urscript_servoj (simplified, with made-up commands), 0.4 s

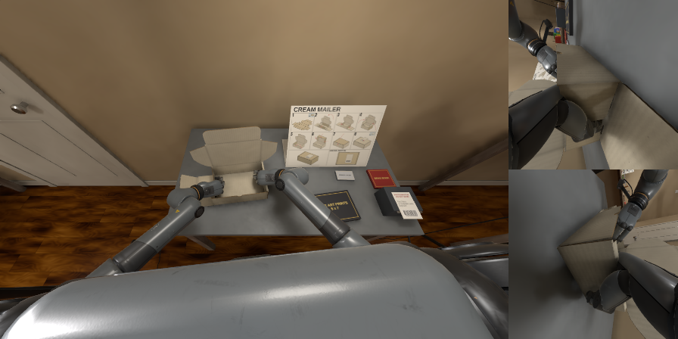R joints -1 21 -30 97 42 -39 -85, 513 -94 806, 61 0 -79, 0 100 0, 6, tips 16 37 121, 25 58 123, 6 61 123, -14 62 120. L joints -1 37 -42 99 37 -19 -74, 501 134 803, 73 3 -69, -1 100 3, 0, tips 17 -37 123, 24 -52 125, 6 -51 124, -13 -48 119. Torso joints 784. Base. Head -6 58. Camera 113 -8 1525, 53 -5 -85, -10 -99 0
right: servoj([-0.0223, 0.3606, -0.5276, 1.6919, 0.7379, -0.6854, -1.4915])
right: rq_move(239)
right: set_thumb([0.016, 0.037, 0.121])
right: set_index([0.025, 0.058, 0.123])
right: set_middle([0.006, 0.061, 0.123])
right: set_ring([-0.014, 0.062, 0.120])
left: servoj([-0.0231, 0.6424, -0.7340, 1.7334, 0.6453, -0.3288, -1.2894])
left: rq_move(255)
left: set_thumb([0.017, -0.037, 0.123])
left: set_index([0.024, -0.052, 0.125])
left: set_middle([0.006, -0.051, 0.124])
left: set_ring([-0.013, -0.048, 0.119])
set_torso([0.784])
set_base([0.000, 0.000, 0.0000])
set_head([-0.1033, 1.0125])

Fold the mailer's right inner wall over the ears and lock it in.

right: servoj([-0.0059, 0.3625, -0.5403, 1.6335, 0.7833, -0.6437, -1.5451])
right: rq_move(255)
right: set_thumb([0.018, 0.045, 0.119])
right: set_index([0.025, 0.056, 0.122])
right: set_middle([0.006, 0.060, 0.123])
right: set_ring([-0.014, 0.061, 0.120])
left: servoj([-0.0080, 0.6653, -0.7640, 1.7137, 0.6876, -0.2779, -1.3190])
left: rq_move(254)
left: set_thumb([0.019, -0.049, 0.119])
left: set_index([0.023, -0.045, 0.122])
left: set_middle([0.006, -0.050, 0.123])
left: set_ring([-0.013, -0.045, 0.118])
set_torso([0.782])
set_base([0.000, 0.000, 0.0002])
